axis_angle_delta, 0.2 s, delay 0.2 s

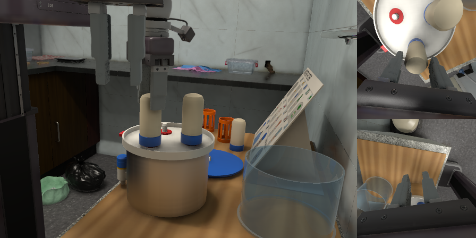R 470 -388 328, 0 -1 -100, -94 -33 0, 26. L 407 -137 242, 0 0 -100, 72 -69 0, 54. Base. Camera 636 -704 375, -28 92 -27, 95 30 4

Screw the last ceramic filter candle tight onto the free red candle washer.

right position: 0.0 0.0 0.0
left position: 0.8 2.6 5.0; rotation: 0.00 -0.01 1.00 4.3
base: 0.0 0.0 0.0
